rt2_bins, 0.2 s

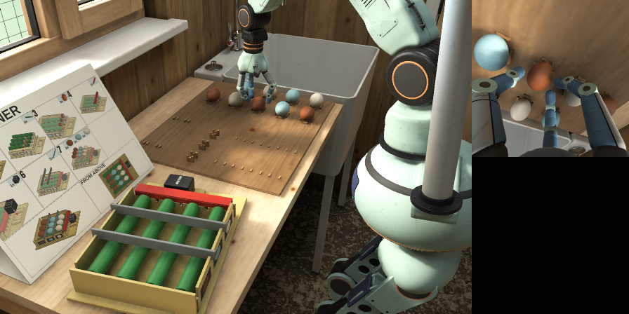R 457 -228 52, 0 0 -100, 100 -1 0, 41, tips 0 -54 147, 13 8 146, -13 8 146. Base. Camera -12 955 650, 34 -77 -55, -91 -41 0

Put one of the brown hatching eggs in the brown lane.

0 128 128 123 128 128 128 182 128 128 128 128 128 128 128 128 128 128 128 128
